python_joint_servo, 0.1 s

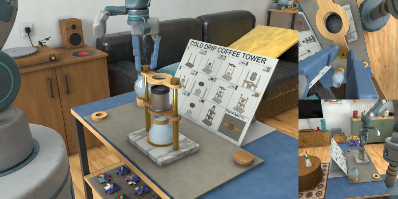R joints -22 21 111 -1 48 -36, 484 181 259, -1 -1 -100, -86 52 0, 27. Torso joints 202. Base. Camera 44 -644 542, 45 80 -39, 86 -50 -4
arm.servo_j([-0.385, 0.372, 1.937, -0.011, 0.840, -0.635])
arm.gripper.move(0.027)
torso.move(0.202)
base.move(0.000, 0.000, 0.000)

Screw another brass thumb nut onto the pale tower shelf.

arm.servo_j([-0.387, 0.384, 1.920, -0.003, 0.836, -0.090])
arm.gripper.move(0.020)
